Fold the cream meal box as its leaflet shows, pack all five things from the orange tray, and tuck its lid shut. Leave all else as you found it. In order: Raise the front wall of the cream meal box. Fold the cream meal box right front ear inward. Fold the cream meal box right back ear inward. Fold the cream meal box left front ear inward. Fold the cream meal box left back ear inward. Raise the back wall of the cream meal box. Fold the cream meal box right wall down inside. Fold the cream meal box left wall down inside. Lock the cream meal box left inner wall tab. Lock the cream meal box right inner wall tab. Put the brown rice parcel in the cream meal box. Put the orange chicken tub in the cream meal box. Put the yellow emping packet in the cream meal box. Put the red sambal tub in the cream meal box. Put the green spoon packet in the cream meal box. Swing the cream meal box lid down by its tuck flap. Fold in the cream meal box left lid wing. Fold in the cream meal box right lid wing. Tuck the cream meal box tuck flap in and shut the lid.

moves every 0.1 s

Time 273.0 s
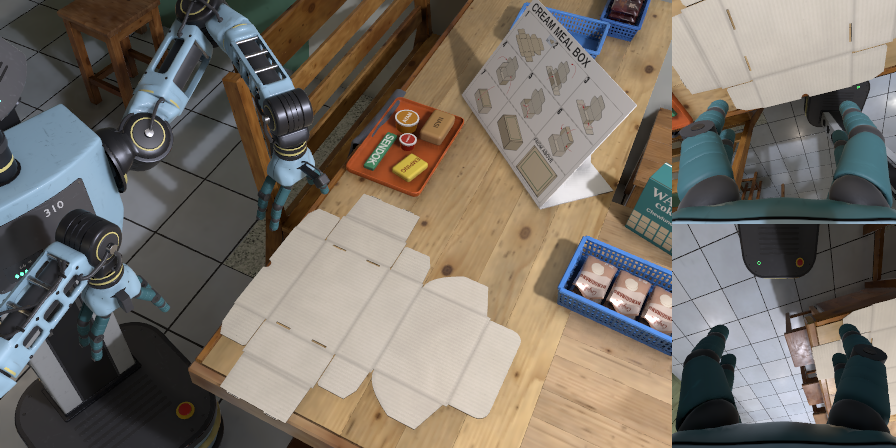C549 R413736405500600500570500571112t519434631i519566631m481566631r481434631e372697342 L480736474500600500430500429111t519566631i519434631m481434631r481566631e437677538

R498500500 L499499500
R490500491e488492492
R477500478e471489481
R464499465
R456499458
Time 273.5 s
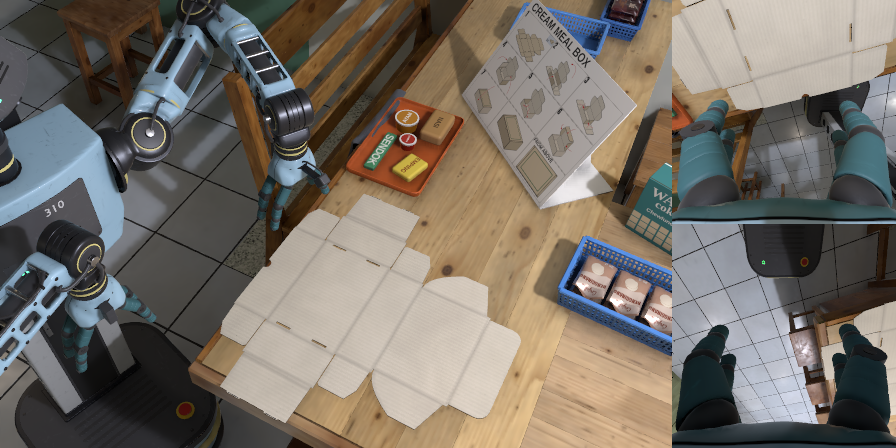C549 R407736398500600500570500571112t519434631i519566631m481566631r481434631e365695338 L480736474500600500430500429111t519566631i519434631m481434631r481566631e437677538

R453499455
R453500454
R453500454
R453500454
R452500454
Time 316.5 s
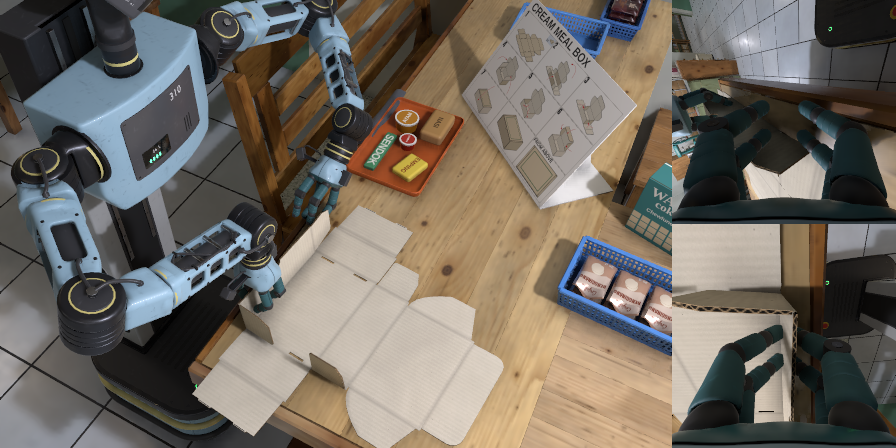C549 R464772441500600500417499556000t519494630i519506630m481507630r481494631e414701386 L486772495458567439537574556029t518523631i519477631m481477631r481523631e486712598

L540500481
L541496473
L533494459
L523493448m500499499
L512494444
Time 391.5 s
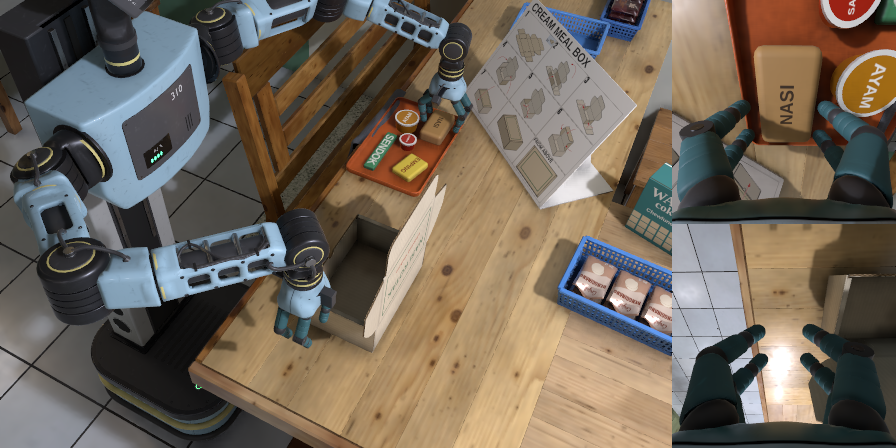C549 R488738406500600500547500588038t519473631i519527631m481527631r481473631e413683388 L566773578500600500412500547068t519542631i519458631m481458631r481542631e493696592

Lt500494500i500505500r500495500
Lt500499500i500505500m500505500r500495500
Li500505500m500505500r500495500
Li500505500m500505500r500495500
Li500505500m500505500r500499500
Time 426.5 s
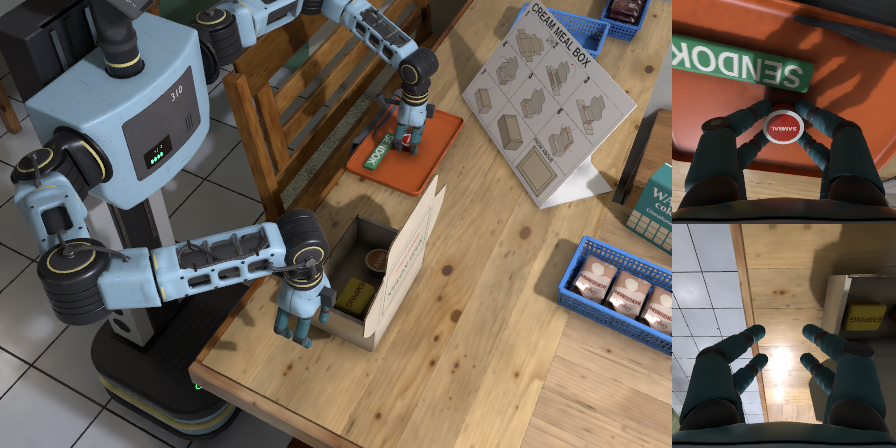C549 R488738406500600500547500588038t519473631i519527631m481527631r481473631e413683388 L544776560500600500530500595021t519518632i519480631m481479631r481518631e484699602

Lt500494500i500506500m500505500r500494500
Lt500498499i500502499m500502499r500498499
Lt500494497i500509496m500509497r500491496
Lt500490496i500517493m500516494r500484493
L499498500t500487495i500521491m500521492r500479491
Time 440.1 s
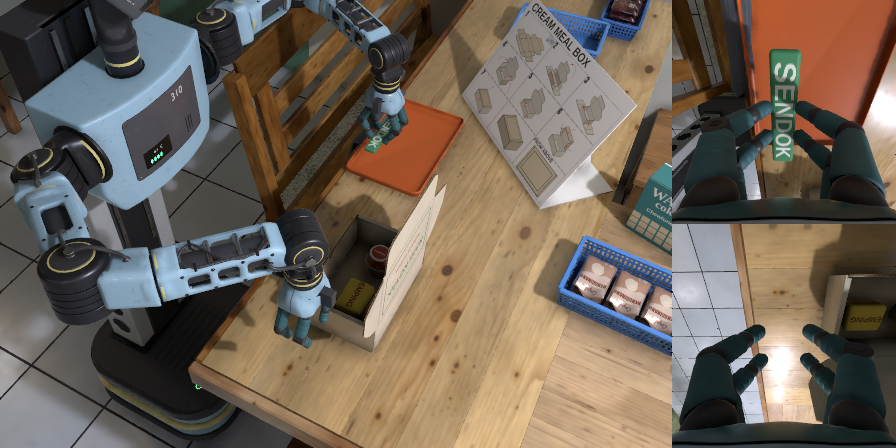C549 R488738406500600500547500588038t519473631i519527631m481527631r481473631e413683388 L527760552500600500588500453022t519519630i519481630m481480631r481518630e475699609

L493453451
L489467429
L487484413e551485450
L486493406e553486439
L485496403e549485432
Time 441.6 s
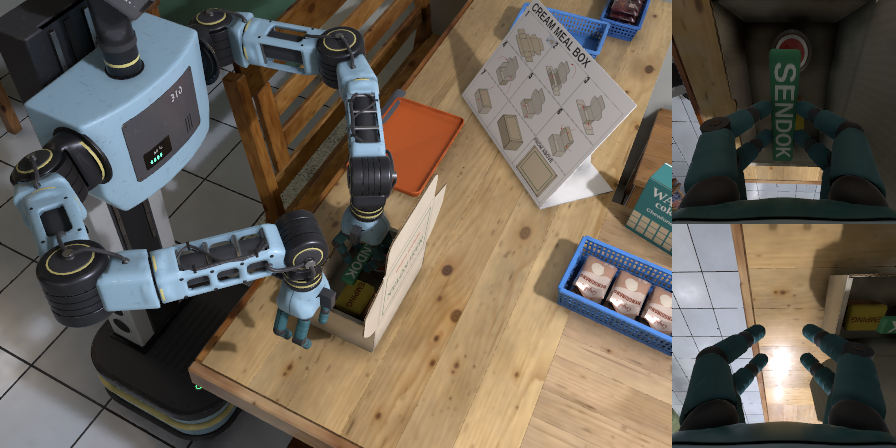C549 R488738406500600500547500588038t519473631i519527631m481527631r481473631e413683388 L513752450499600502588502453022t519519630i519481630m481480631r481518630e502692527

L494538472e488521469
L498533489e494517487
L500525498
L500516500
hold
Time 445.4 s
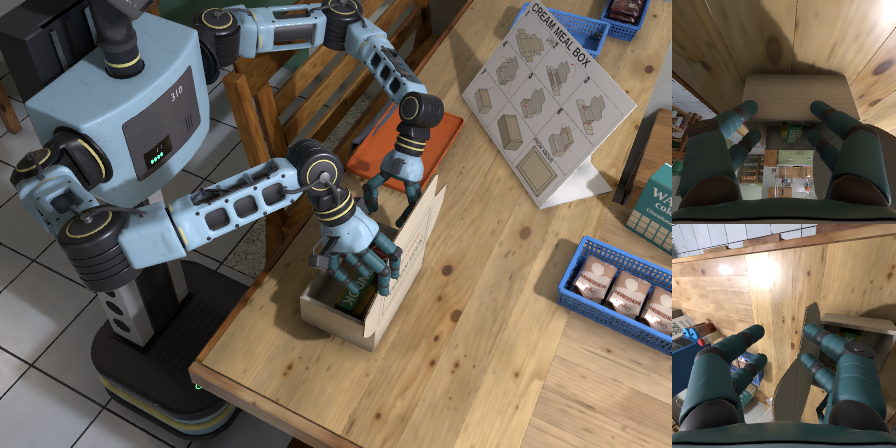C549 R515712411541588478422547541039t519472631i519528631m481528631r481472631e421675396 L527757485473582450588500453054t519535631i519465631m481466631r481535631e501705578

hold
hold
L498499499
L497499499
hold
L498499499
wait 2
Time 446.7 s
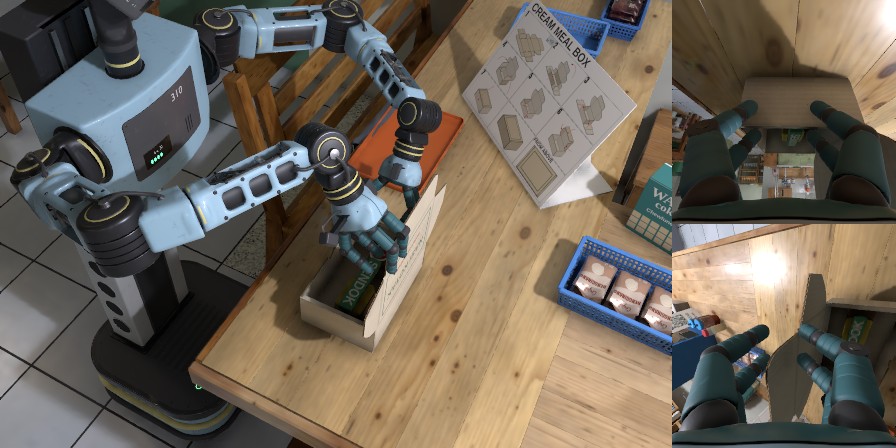C549 R521712423546585475425552540028t519478631i519523631m481522631r481478631e427673402 L526760484473582449588500453054t519535631i519465631m481465631r481534631e501706577

R511500527497500494500t500505500i500495500m500495500r500505500
R503500512497500494500t500505500i500495500m500495500r500505500 Lm500499501
R499501505497499494500t500505500i500495500m500495500r500505500
R496501503497499494500t500505500i500495500m500495500r500505500 Lr500501501
R495501503497500494500t500505500i500495500m500495500r500505500
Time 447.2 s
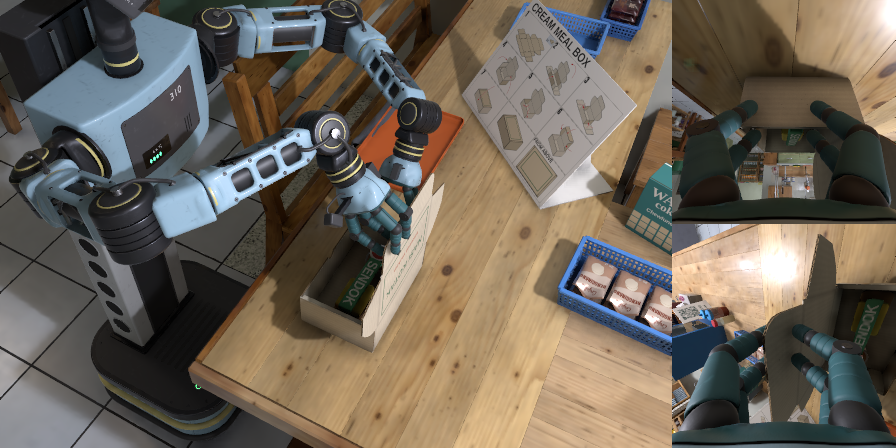C549 R523712431553580472429560537014t519486631i519515631m481515631r481485631e430672405 L526760484473581449588500453054t519535631i519465631m481465630r481534630e501707577

R494501503498500494500t500505500i500495500m500495500r500505500
R494500502497500494500t500505500i500495500m500495500r500505500
R494500502497500495500t499500500i500495500m500497500r500505500
R495501502497500494500t500501499i500498499m500498499r500501499 Lm500498502
R494502502494500490500t500509496i500485493m500485493r500513494
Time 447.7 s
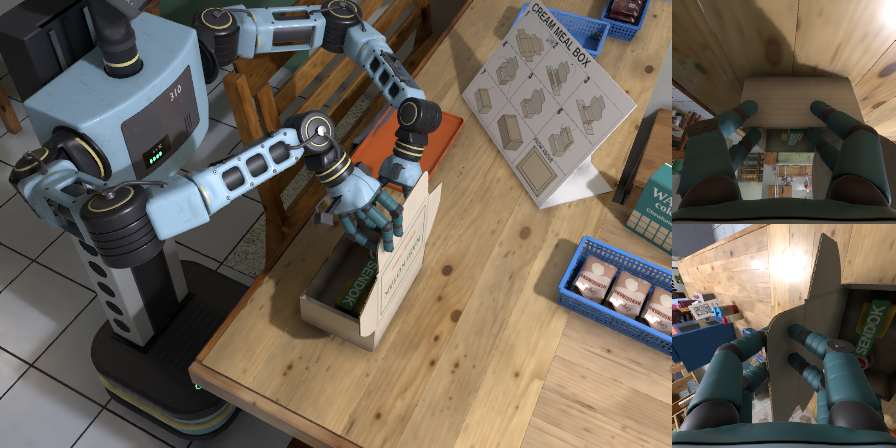C549 R521712432559574468434567535007t518489631i519512632m481512632r481489632e428672403 L526760484473581448588500453054t519535631i519465631m481466631r481534631e501707577

R493503503492500484500t500519490i500473484m500473484r500525485
R491503504489500480500t500523487i500466477m500466477r500533478 Lr500502501
R490503504489500478500t500520488r500530480e494498496 Lm500498501
R490504505488500477500r500529481
R489505505488500477500t500519489m500468479
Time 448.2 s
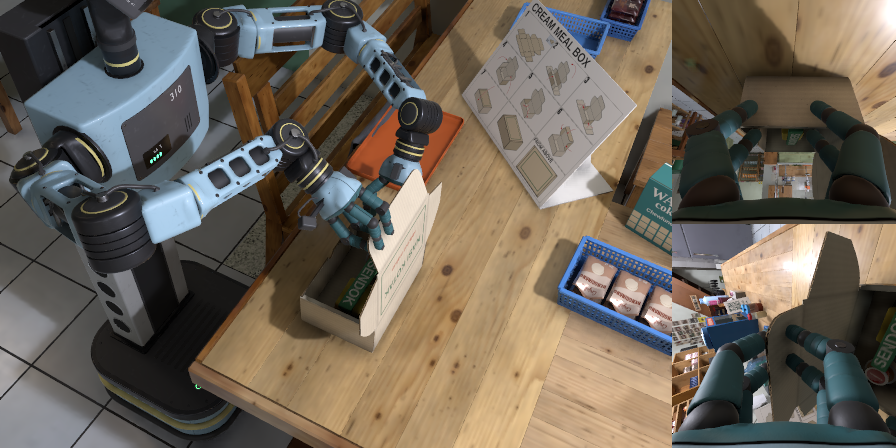C549 R518713433574554460452584525000t518493629i519509630m481509630r481493629e425672400 L526760484473581448588500453054t519535631i519465631m481465631r481534631e501707577

R487508506488500477500r500528481 Lr500503501
R486510507488500478500 Lm500497501
R486514507489500479500
R487517506490500481500
R490520505491500483500 Lr500503501
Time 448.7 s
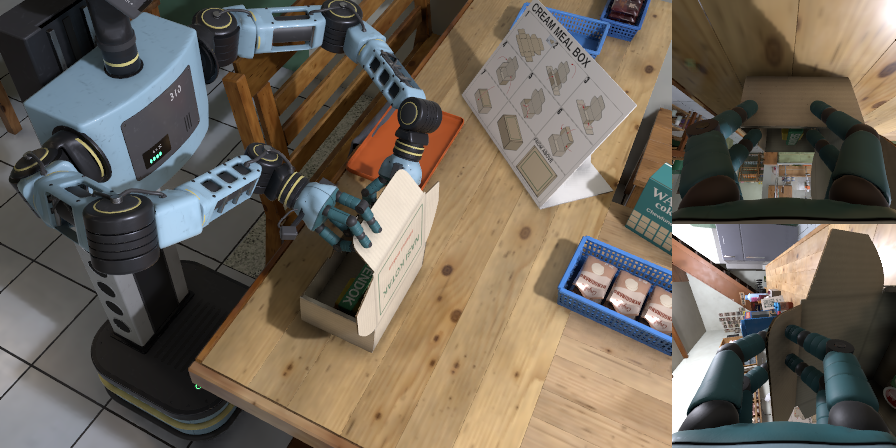C549 R513717436585524454479597511000t518493629i519508630m481508630r481493629e428675401 L526760484473581448588500453054t519535631i519465631m481466631r481535631e501707577

R492523504492500485500 Lm500496500
R495525502493500487500
R498526501494500489500
R501525499495500492500 Lr500503500
R502523498496500494500
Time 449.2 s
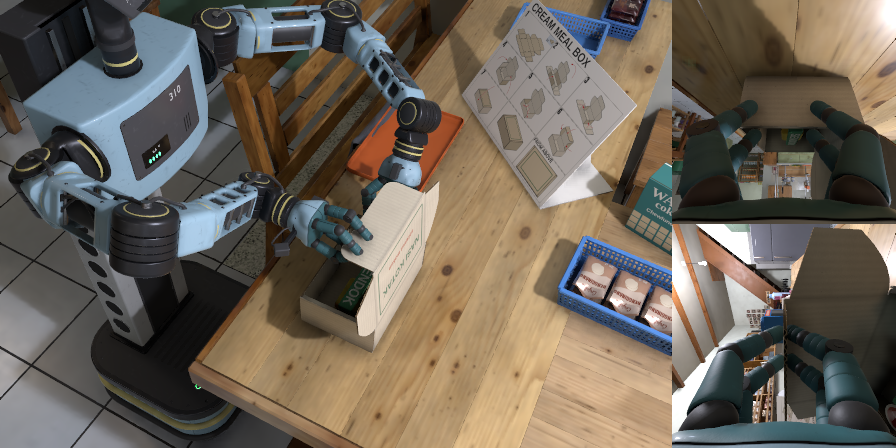C549 R511724437588504453497600502000t518495628i519508630m481508630r481495628e434682405 L526760484473581448588499453054t519535631i519465631m481466631r481534631e501707577

R503520498497500495500t500516492r500526484 Lr500504500
R504516498 Lm500496501
R503511498499500498500i500468477m500468477r500524485
Lm500495501
Rt500514493i500467476m500467476r500523486
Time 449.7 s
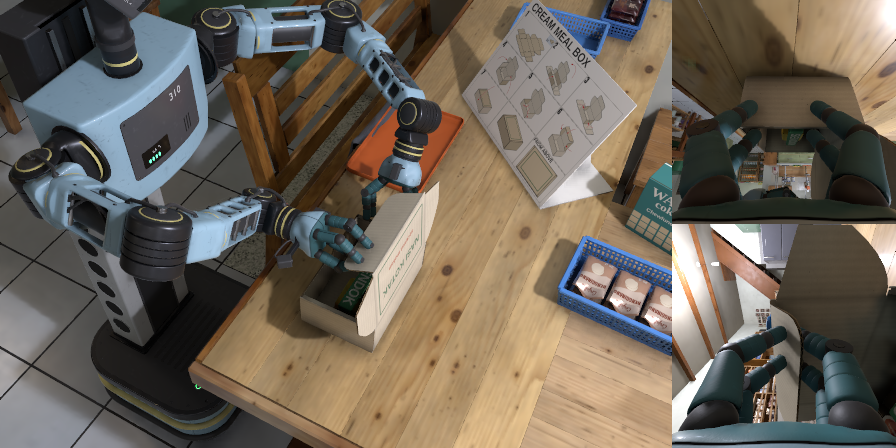C549 R512728436588497453503600499000t518496627i519508630m481509631r481496627e436686407 L526760484473581448588500453054t519535631i519465631m481466631r481535631e501707577

R501505499
hold
Lr500504501
R501503499501500503500t500510495i500474483m500473483r500518490 Lt500494500i500506500m500503501r500496501
R499495500504500509500t500503498i500490495m500490495r500506497e493487495 Lt500498500i500504499m500503500r500497500
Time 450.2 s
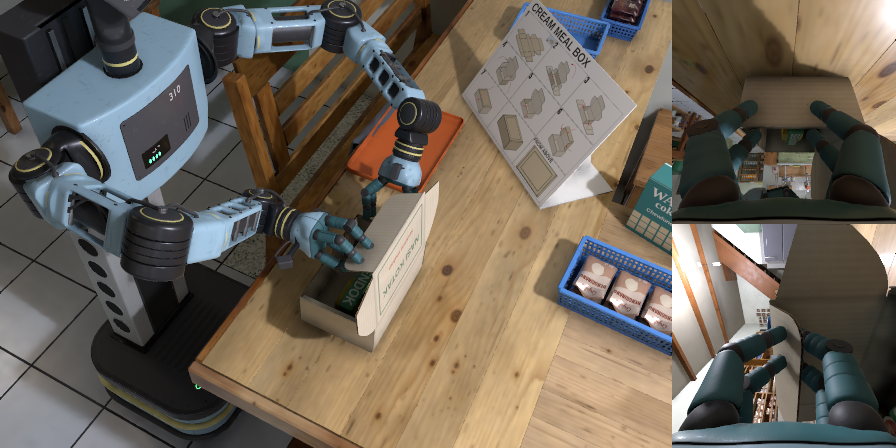C549 R512729436588496453504600499000t518496627i519508631m481509631r481496627e436686407 L526760484473581448588500453052t519534631i519466631m481466631r481535631e501707577

R497486501507501516500t500499500i500501500m500501500r500499500 Lt500490498i500516497m500516497r500484497
R498478501510501521500t500497500i500503500m500503500r500497500 Lt500481495i500528491m500531491r500469491
R499474500511500523500t500495501i500505500m500505500r500495501 Lt500475492i500536486m500542485r500459485
R501474497512500522500t500484502i500513499m500514499r500485502 Lt500478492i500530486m500537484r500463484
R499476492512499521500t500481503i500512500m500512500r500481503 L497503501t500508504i500486506m500488506r500509505
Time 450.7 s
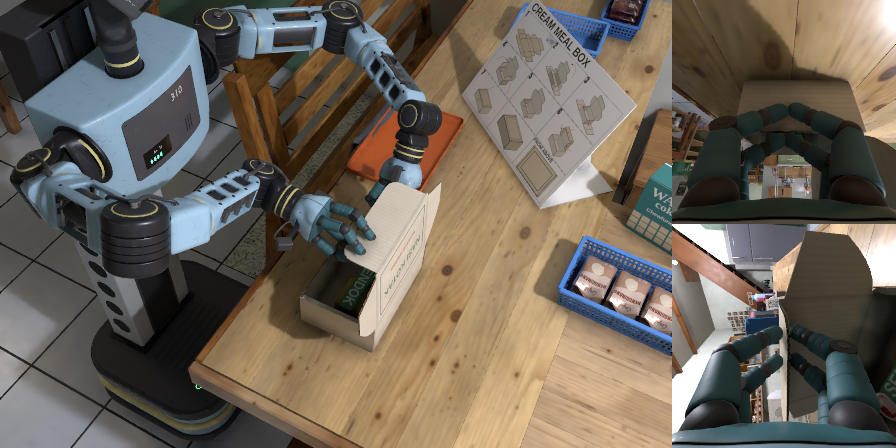C549 R512722436585524454479597511009t518489628i519515631m481515631r481489629e429677402 L526762484473582449588500453000t519510625i519498621m481495623r481506623e501707577

R491481478511499519500t500487503r500481502 L497490500t500513506
R482486462510499518500t500496501m500503500r500492501 L498479501
R475492449511500519500t500500501i500501500r500499501 L502468505501499499500t500505502m500484505r500515505
R473495445513500520500 L507458512500497499500i500496501m500492502r500507502
R480496452519498520500r500503500e449501474 L511453519500496498500m500498500r500502500
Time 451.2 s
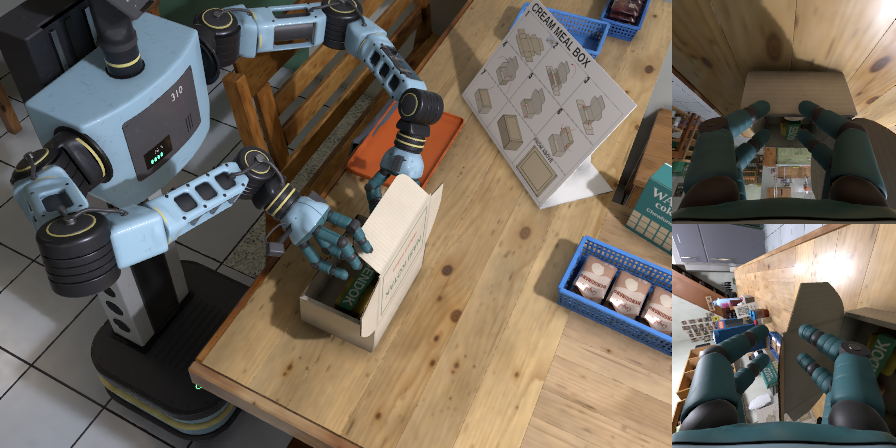C549 R506718422575552460454586524030t518477631i519523631m481523631r481475631e412673391 L527753486474582449589500454029t519523631i519477631m481476632r481525631e500704579

R489495461525496519500 L514451522500495498500r500499500
R498494468531494517500r500501500 L518451520500495498500e498481508
R502494470534494516500 L522451516500495498500m500501500
R504497471535494515500 L526452512500495498500m500501500r500499500
R505500473535494515500 L529455507500495497500
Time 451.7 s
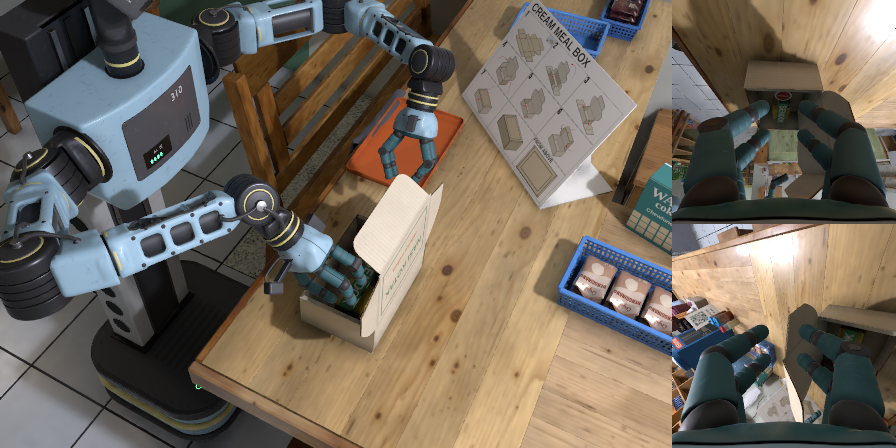C549 R504717409561579490434557548030t518477631i519523631m481523631r481477631e400676384 L535734493480583448592497461030t519523631i519477631m481476631r481524631e499698582

R507506478535494515500 L533461499500495497500
R508513483534494515500 L535470490500495497500
R508521489532495514500 L535486479500496498500
R508525494529495513500 L531500471500496498500
R506521498520497509500 L521506475
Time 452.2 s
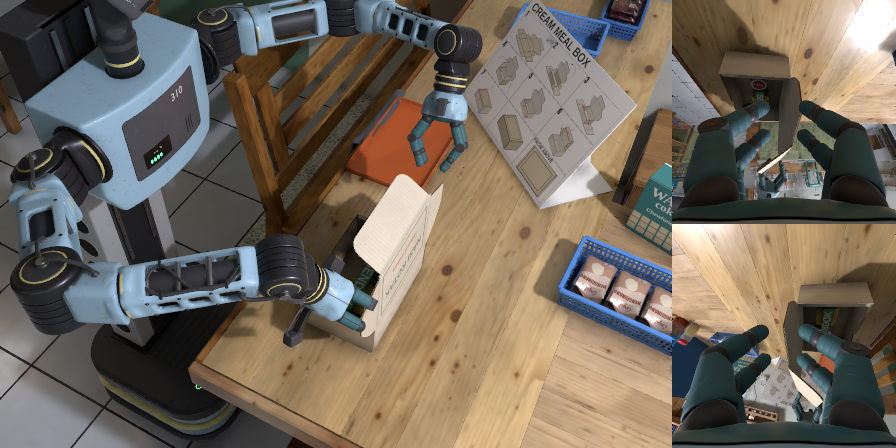C549 R507723403542585531422517560030t518477631i519523631m481523631r481477631e407685385 L548724489485583447594495466030t519523631i519477631m481477631r481523631e503694571

R503513500512498505500 L511506484
L504503493
hold
hold
hold
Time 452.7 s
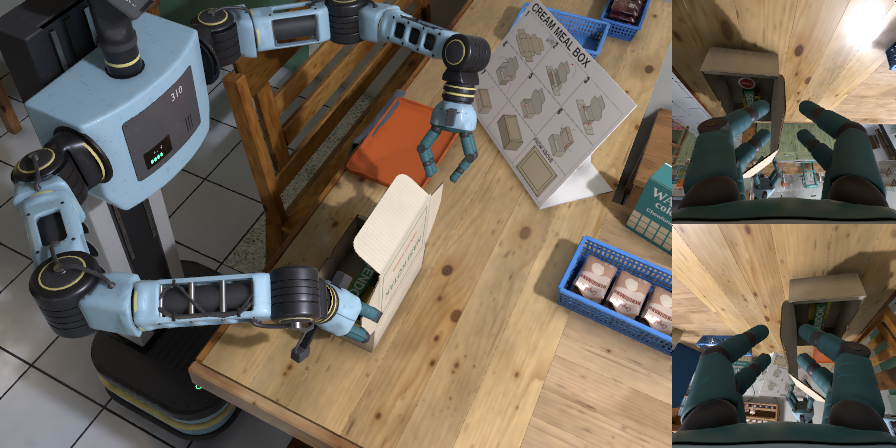C549 R508726403538583541420507560030t518477631i519523631m481523631r481477631e410687385 L552726485487583446594493467030t519523631i519477631m481477631r481523631e504695567

hold
hold
R505513506501500501500t500505500i500495500m500495500r500505500 L497513491501500501500t500494500i500505500m500505500r500494500
R511526512502500503500e518507508 L495526482501500503500e504506483
R514533515t500505500r500505500 L493533477t500494500m500505500r500494500
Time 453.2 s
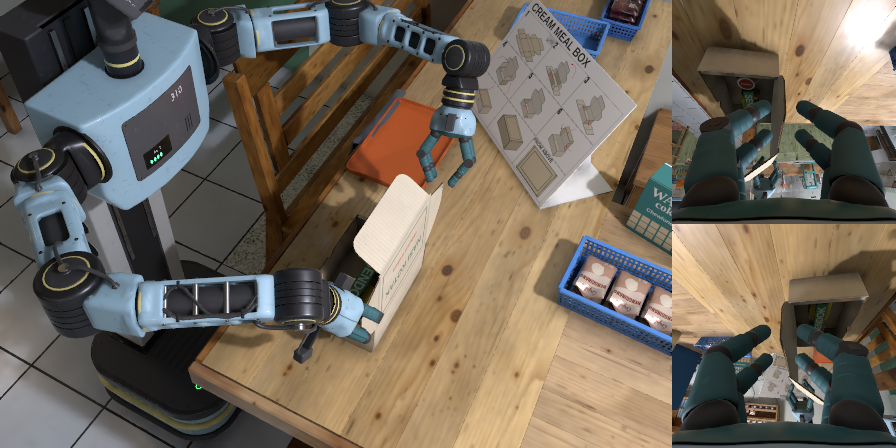C549 R509729404537583541420505560024t518480631i519520631m481520631r481480631e412689386 L551729482486584447594495467023t519519631i519480631m481480631r481520631e505696565

R512530515t500505500i500495500m500495500r500505500 L493530480501500502500t500494500i500505500m500505500r500494500
R507521512t500505500i500496500m500495500r500505500 L494521487t500494500i500505500m500505500r500494500
R502511508t500505500i500496500r500505500 L495511493t500494500m500505500r500494500
Rt500505500i500495500m500495500r500505500 L496505497t500494500i500505500m500505500r500494500
R499502502t500505500m500495500r500505500 Lt500494500i500505500m500505500r500494500
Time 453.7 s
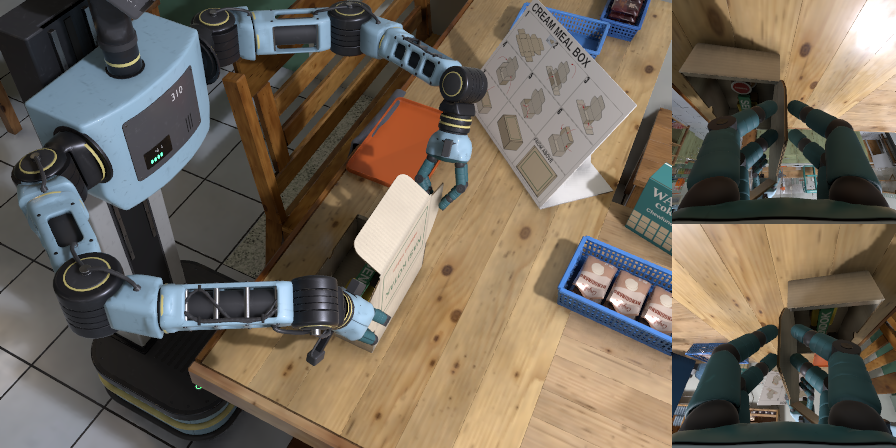C549 R513737408535583542420504560011t518487631i519514631m481514631r481487631e416691388 L550737477485584448594497467008t519510631i519486631m481486631r481512631e505698562

R498502502500500501500t500505500i500496500r500505500 L496502500500500501500t500494500i500505500m500505500r500494500
R496502504501502502500t500505500i500495500m500495500r500505500 L494501501501498502500t500499500i500505500m500501500r500494500
R493501506501510502500t500501500m500495500r500505500 L490501503501491502500i500505500m500500499
R490500509501519501500t500499500i500495500m500501500r500505500 L487501503500481501500t500497499i500501500m500502499r500498499
R488500511501528500500i500495500m500501500 L484500503500472500500t500491496i500506497m500510496r500493496
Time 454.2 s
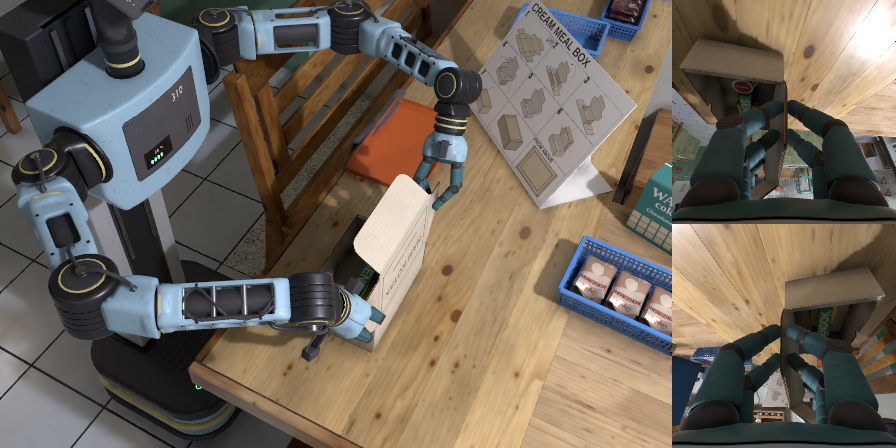C549 R511738410537584540425502566002t518490632i519508631m481510632r481493631e414690387 L548738477488584447597498475000t519508632i519492631m481488631r481506632e505698565

R488500514501534499500t500503499i500499500m500497499r500501500e475484491 L482500502499466500500t500486494i500512494m500517493r500486492
R488500516501537499500t500509497i500494497m500488496r500507497 L480499500499463500500t500485492i500517491m500521490r500483490e491493529
R489500517501539499500t500514494i500488493m500481492r500513493 L480499499498461500500r500484491e492489523
R491500519501540499500t500516493i500484491m500478489r500517490 L479499496498460500500t500486493
R493500520501541499500t500514493r500517490 L479499494498459500500i500517491
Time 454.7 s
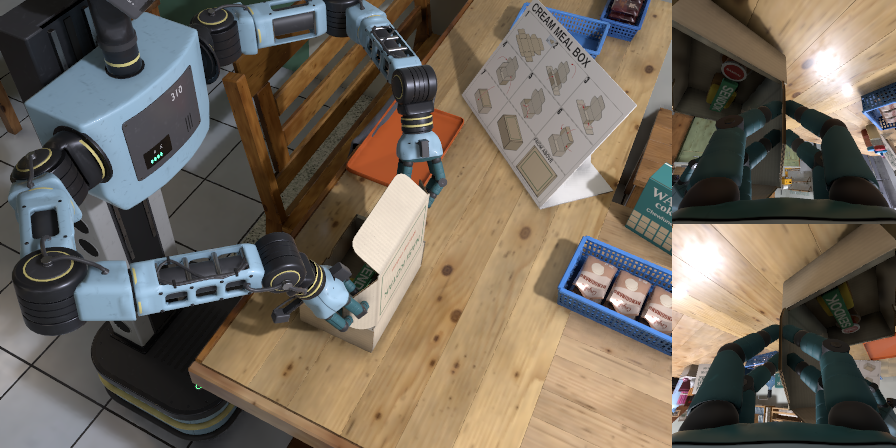C549 R508738415552583517465502594000t518491631i519505630m481509631r481495631e405683384 L542738478515584447597498524000t519506631i519492631m481491630r481504630e501695576

R496499520501542498500m500480490 L480499491498458500500m500518491
R499499520502543498500m500481490 L481500489497458501500
R501499520505541497500r500518490 L483500487495459503500
R503499519508539496500 L485500485493461505500
R505499519510538495500 L486499484490463506500
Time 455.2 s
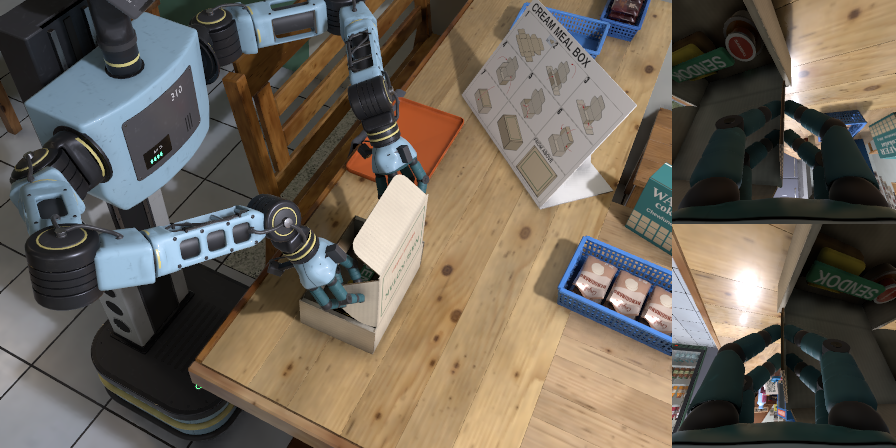C549 R507738422556582490520498598000t519492631i519506630m481508631r481494631e412676389 L535738475539583460569502572000t519505631i519492631m481492630r481505631e503693573

R506500518511536493500e526494518 L487500484489465505500
R505500517508531491500e523496516 L488501486489470501500
R501502515503524489500e519497514 L488502490490476497500
R495506513498516486500 L486506496490483490500
R489510512493510482500 L483510501489490484500
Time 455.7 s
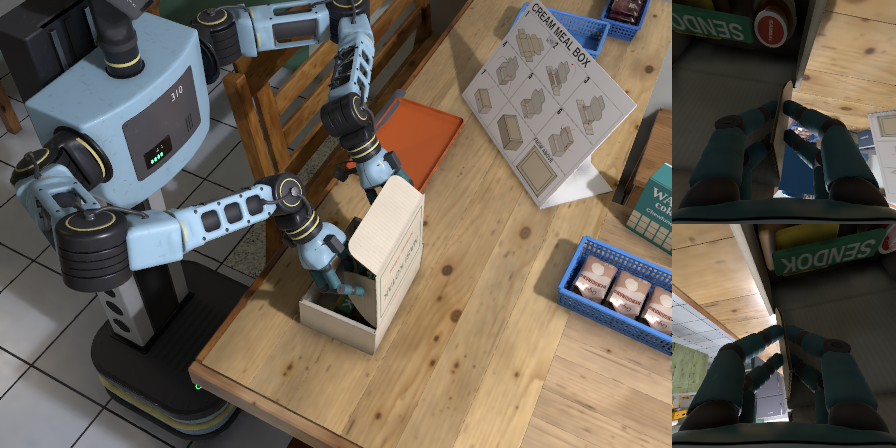C549 R508739427558577474556485582000t519493630i519507630m481507631r481493631e419674395 L532739470553578466537515592000t519505630i519491631m481492630r481506631e505694565

R484515511489504477500t500511495i500483490m500483491r500520489 L481515506487496478500e499514509
R481518511486499474500 L480519509486501474500
R481522509484494473500 L481523511487506472500t500488495i500519490
R481523508482491474500 L483525512489509471500
R484520505481488480500 L487522512495512474500
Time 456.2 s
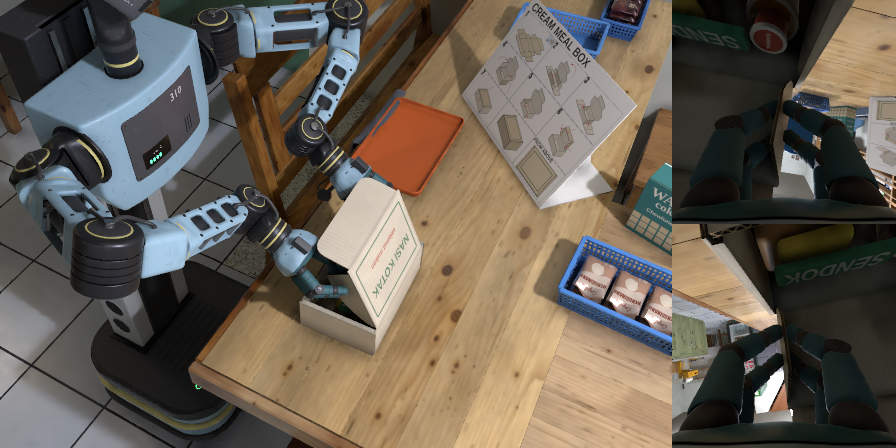C549 R502746430579549463550483585000t519493630i519507630m481507631r481494631e423680395 L525745474575549455542517589000t519505631i519491631m481491631r481505630e503702570

R487515502482488488500e504522497 L492518511501513478500
R491509500486490494500e498518494 L496512508503510485500
Re496515494 L498507505503506491500
R497501500495497499500
Ri500481490
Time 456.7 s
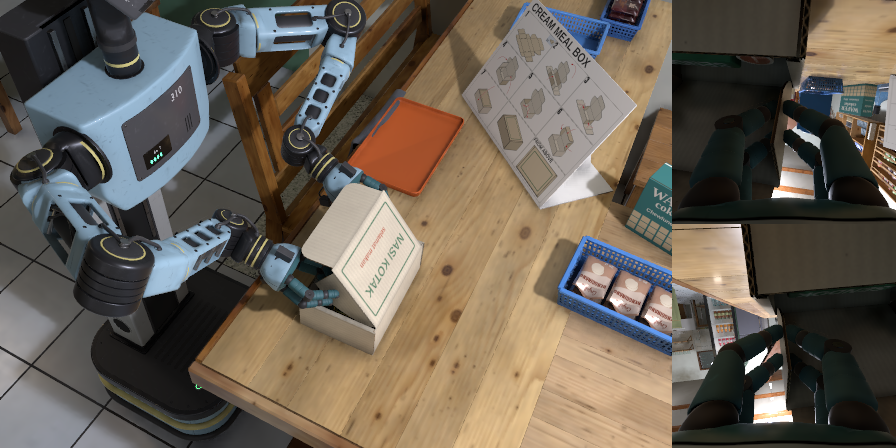C549 R498750430587534466539492592000t519493630i519507630m481507631r481493631e423687393 L523749477577534446555508583000t519504631i519491631m481492631r481505630e501705575

hold
hold
Rt500508497i500486493m500487494r500516492
Rt500503499i500495498m500496498r500505498
Rt500499500i500501500m500501500r500499500
Rt500497500i500503500m500503500r500497500
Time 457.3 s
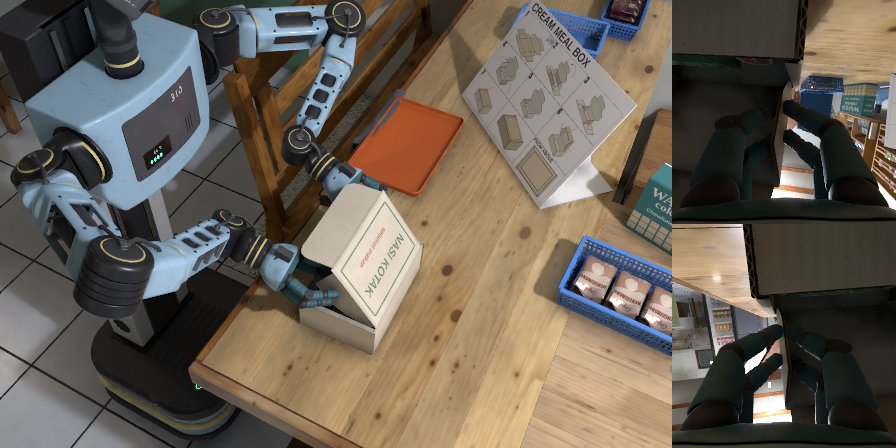C549 R498750430588534466539493592001t519492631i519509631m481508631r481491631e423687393 L523749477577534446555507583000t519505631i519491631m481491631r481505630e501706576

Rt500495500i500505500m500505500r500496500
Rt500482500i500517500m500517500r500482499 Li500520489
R500500499499500500500t500468499i500528500m500528500r500468498
R500500499t500466498i500527500m500528500r500466497
Rt500480499i500519500r500481499 L500501500
